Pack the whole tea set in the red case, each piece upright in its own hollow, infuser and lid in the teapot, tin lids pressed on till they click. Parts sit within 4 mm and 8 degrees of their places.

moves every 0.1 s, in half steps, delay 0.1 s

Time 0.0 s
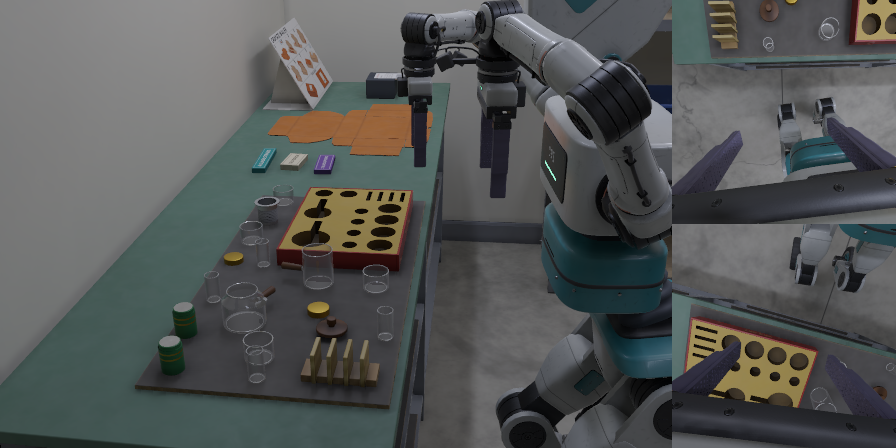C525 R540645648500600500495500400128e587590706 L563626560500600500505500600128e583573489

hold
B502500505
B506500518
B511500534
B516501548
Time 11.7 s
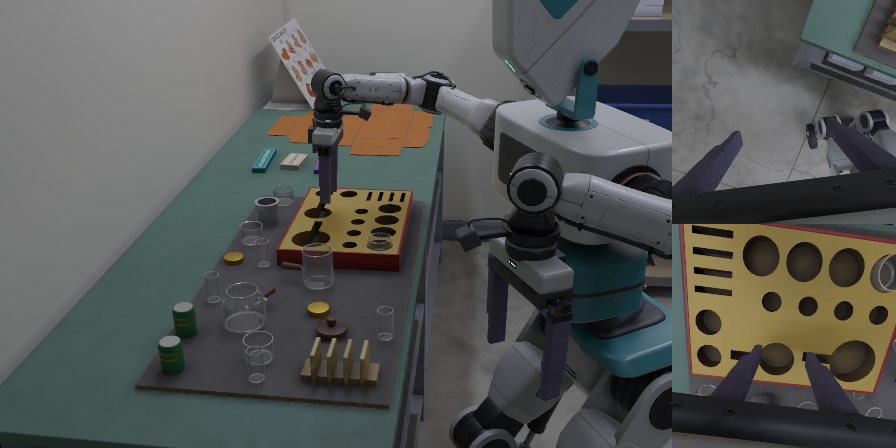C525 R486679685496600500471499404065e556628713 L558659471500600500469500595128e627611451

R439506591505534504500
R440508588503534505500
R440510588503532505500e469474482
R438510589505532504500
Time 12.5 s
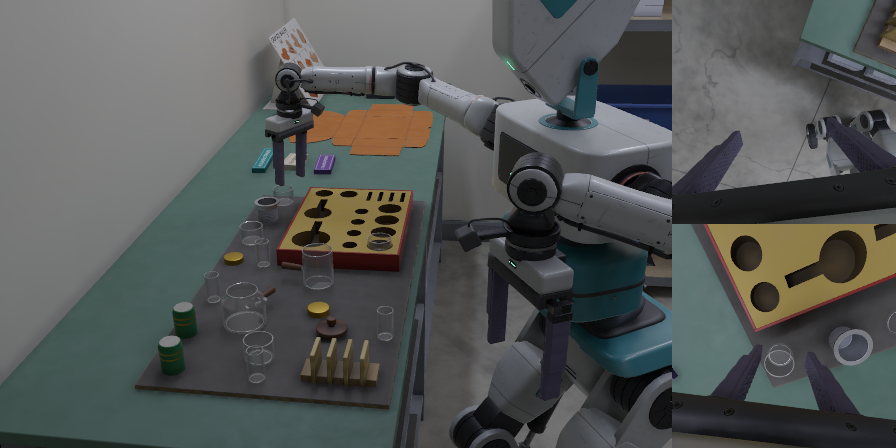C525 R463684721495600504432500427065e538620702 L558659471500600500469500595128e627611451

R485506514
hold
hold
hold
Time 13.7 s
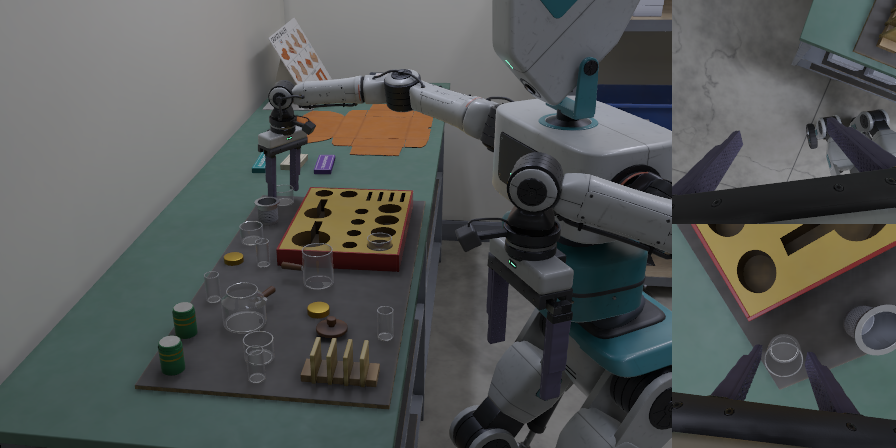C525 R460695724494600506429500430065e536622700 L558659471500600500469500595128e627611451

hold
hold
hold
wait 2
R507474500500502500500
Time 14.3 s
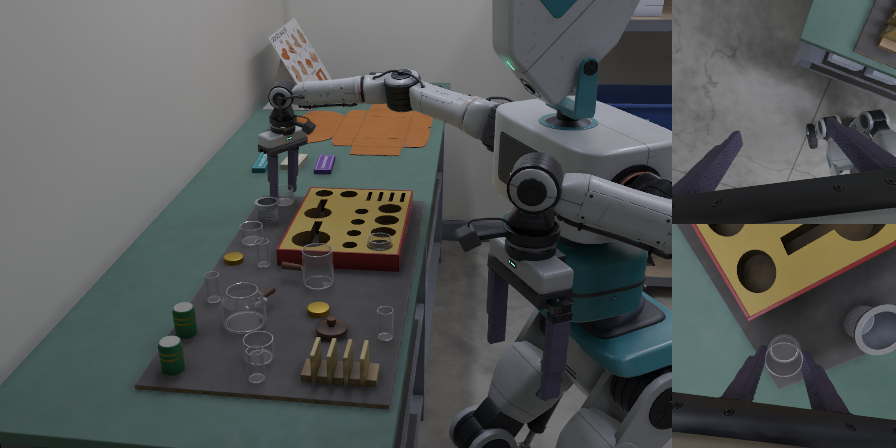C525 R460695724494600506429500430052e536622700 L558659471500600500469500595128e627611451

R513448499500506500500
R532430494500514500500
R550426490499520498500
R562446486499526498500
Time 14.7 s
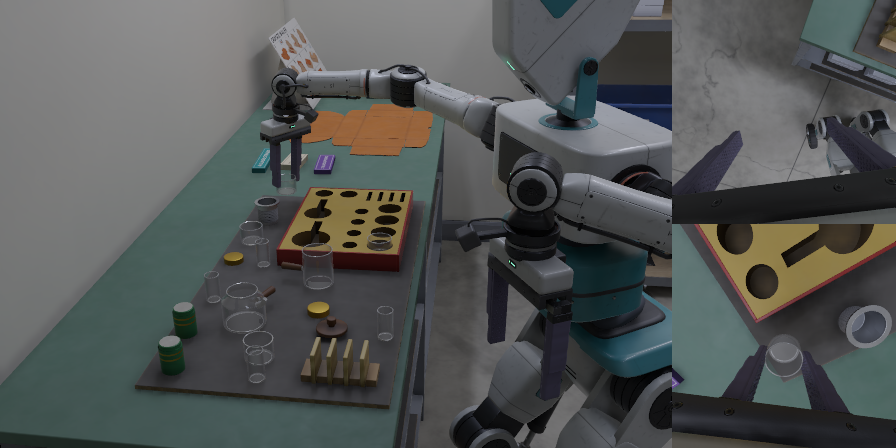C525 R465683723494600507424500435052e544621706 L558659471500600500469500595128e627611451

R570472484499530498500
R577488480499532498500
R580492473499534498500
R580494469499536498500e552550519
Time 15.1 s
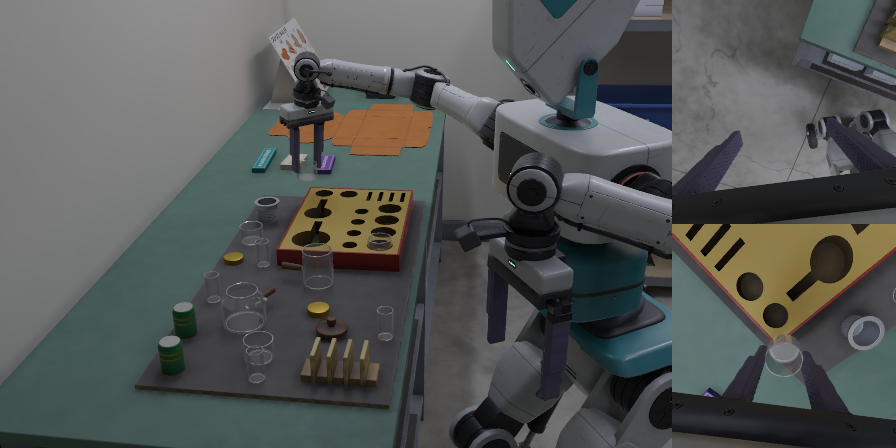C525 R480676719495600508411499454052e558629713 L558659471500600500469500595128e627611451

R578496467498536497500e542552511
R578498462498536497500e541544509
R575500457499536498500e543528508
R574502456498536497500e547504511
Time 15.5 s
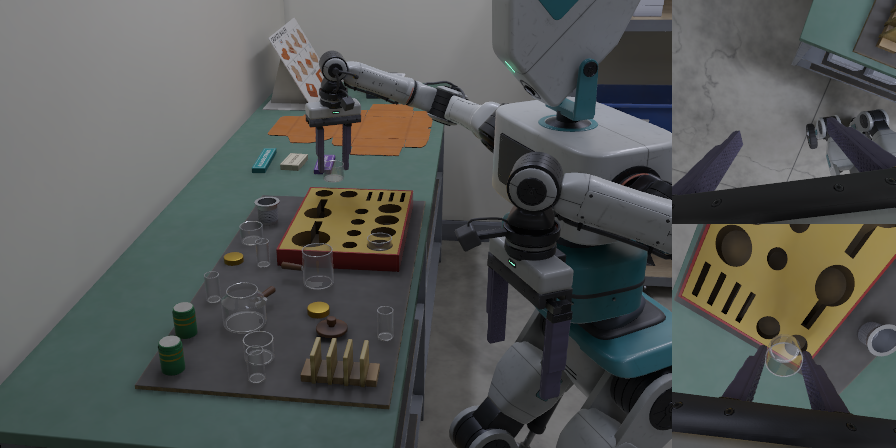C525 R497675711497600509402499481052e569639716 L558659471500600500469500595128e627611451

R572500452498536497500e547490511
R569502449498536497500e546490509
R566504444497536499500e538490504
R566506439499536498500e535484504
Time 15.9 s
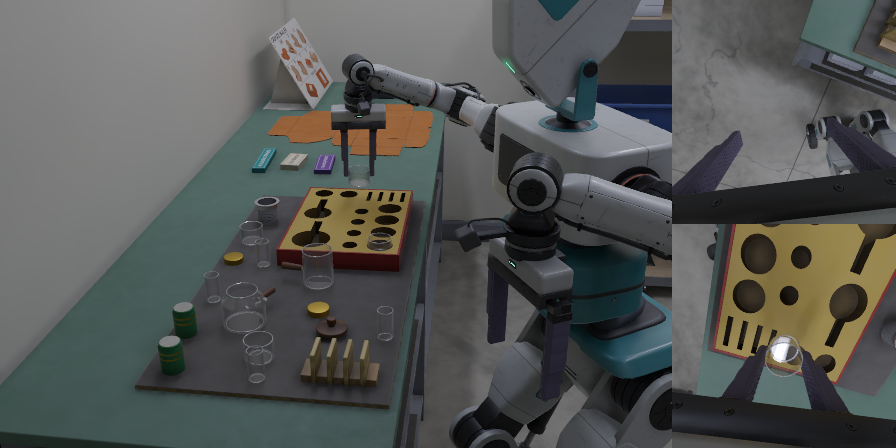C525 R513675700500600509400499508052e579637718 L558659471500600500469500595128e627611451

R563510439498536497500e536476505
R555516444496530498500e533474503
R542520454496524498500e524474501
R522520472497514499500e517480501
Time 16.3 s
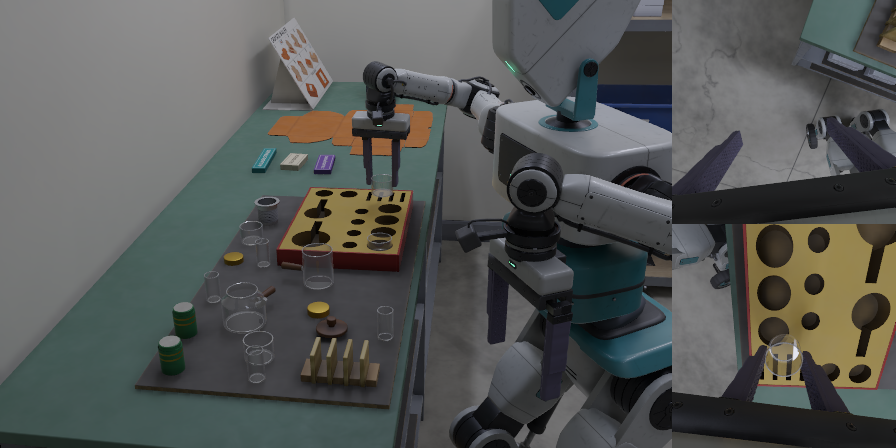C525 R525678687502600509405499532052e586632718 L558659471500600500469500595128e627611451

R508520490e512486500
R502518499499500498500e507490500
R500514500e503492501
R500508500e503494501
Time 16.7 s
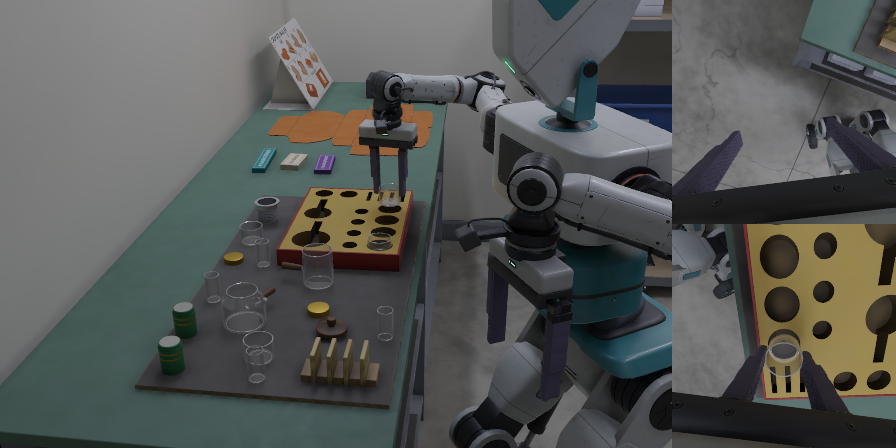C525 R527682685503600508407500536052e588630718 L558659471500600500469500595128e627611451

hold
hold
hold
R501506497
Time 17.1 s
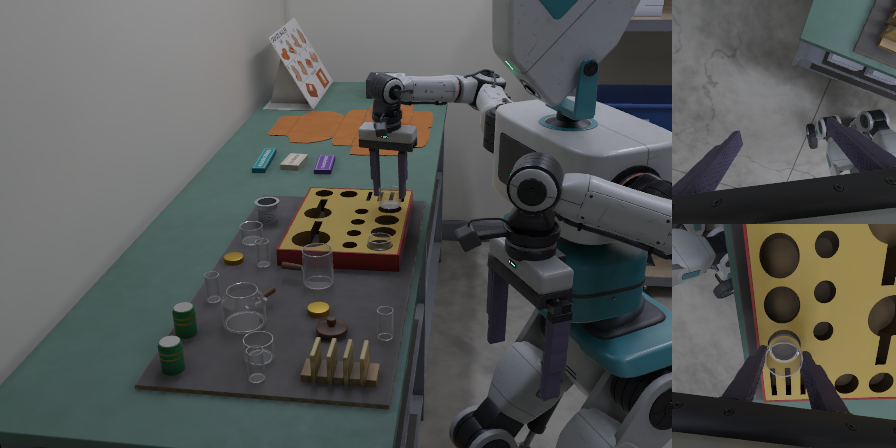C525 R527683685503600508407500536052e588629718 L558659471500600500469500595128e627611451

R500512496
R501514497
R499516498
R500522500
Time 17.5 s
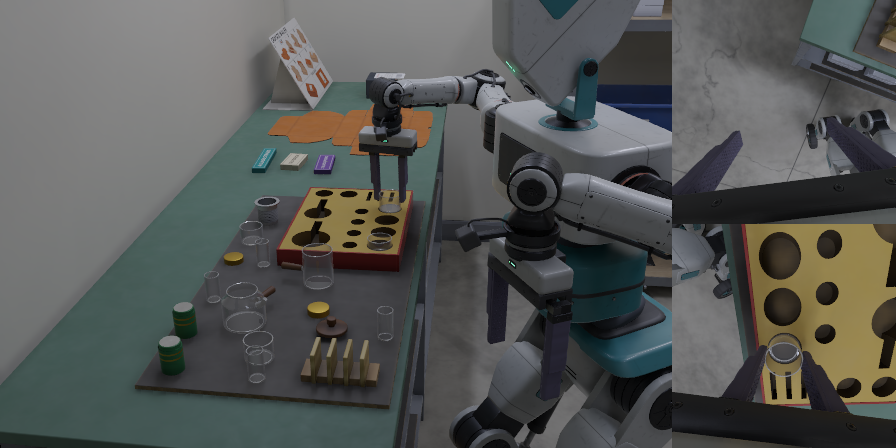C525 R527686685503600508407500536052e588629718 L558659471500600500469500595128e627611451

R500524500
R500520500
R500514500
hold
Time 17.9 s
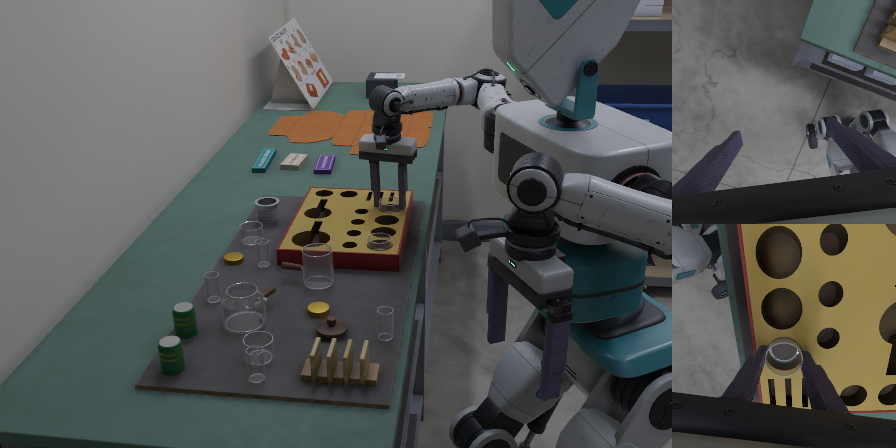C525 R527690685503600508407500536052e589628718 L558659471500600500469500595128e627611451

R500502500
hold
hold
R500502500500500500510
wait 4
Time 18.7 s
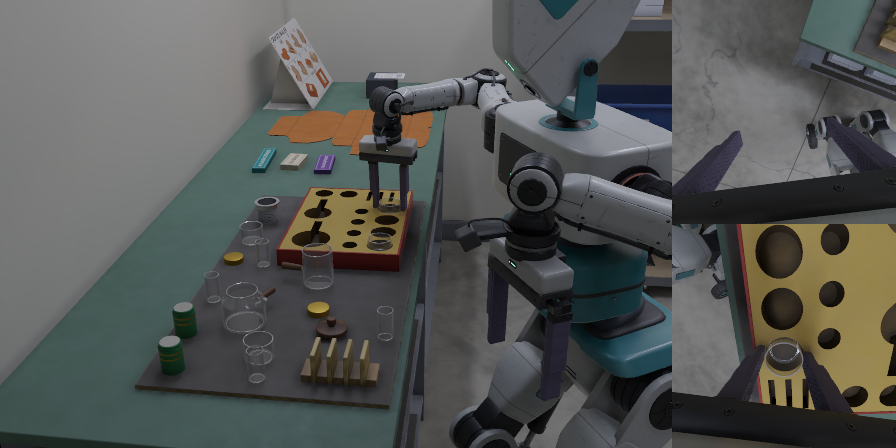C525 R527691685503600508407500536062e589628718 L558659471500600500469500595128e627611451

hold
R500488500
R500464500
R496454486
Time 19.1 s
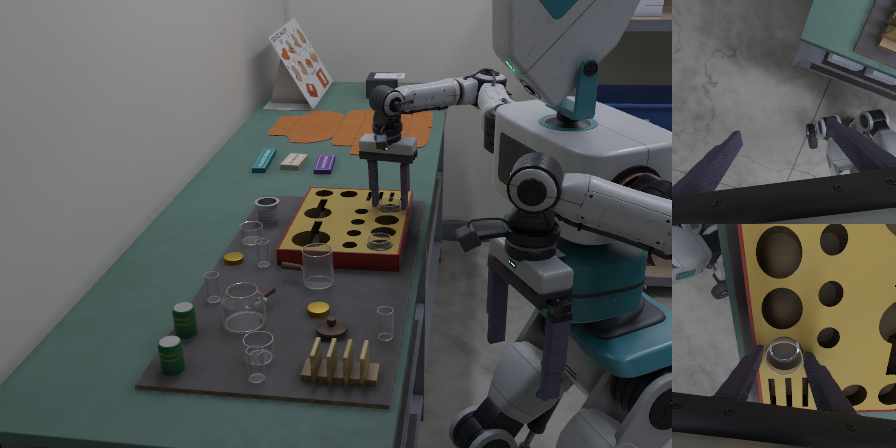C525 R527687685503600508407500536062e589628718 L558659471500600500469500595128e627611451

R488460465
R481470441498500501500
R477480415
R476488402497500499480
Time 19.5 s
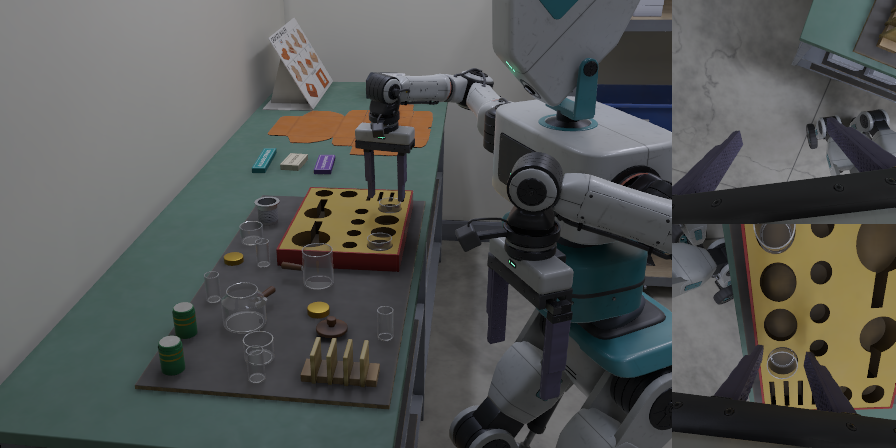C525 R523680672502600507407499536062e575628717 L558659471500600500469500595128e627611451

R475492400
R478492398
R480494397497500502500
R482496397
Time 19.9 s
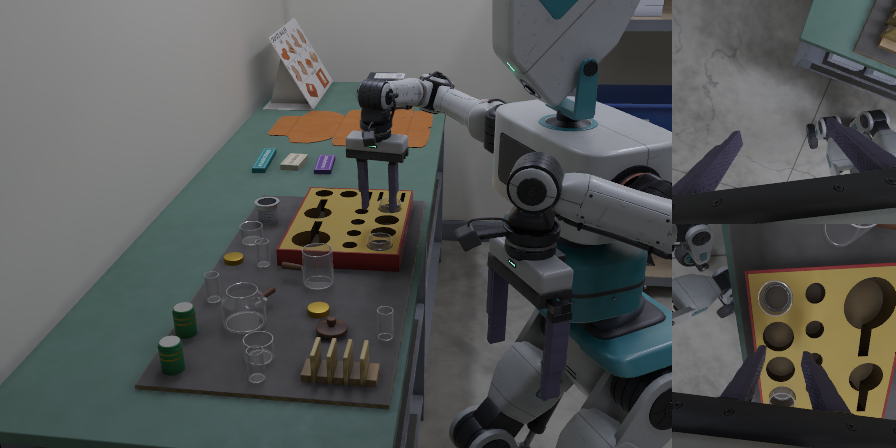C525 R518678649502600507407500536042e550628710 L558659471500600500469500595128e627611451

R485496398496500500500e408494440 Le500502500
R487498397
R487498397497500502500
R490498398
